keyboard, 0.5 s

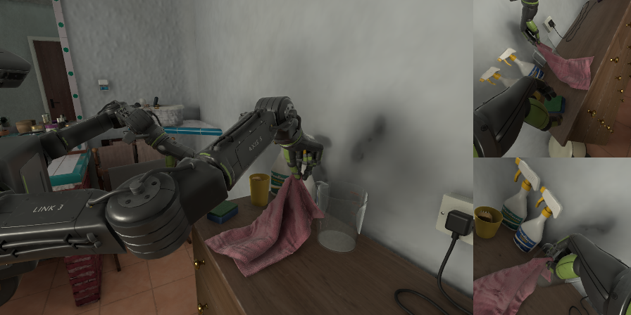R 159 233 599, 12 98 13, 69 -18 70, 0, tips 17 45 122, 27 57 126, 2 50 124, -10 43 56, -22 42 51. L -155 283 685, 15 99 -2, -98 15 16, 40, tips 15 -19 125, 23 -75 125, 6 -74 125, -10 -40 66, -21 -39 60. Camera 427, -1 29 96, 100 2 0

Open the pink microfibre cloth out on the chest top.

R> r1 L> d3 f2 s2
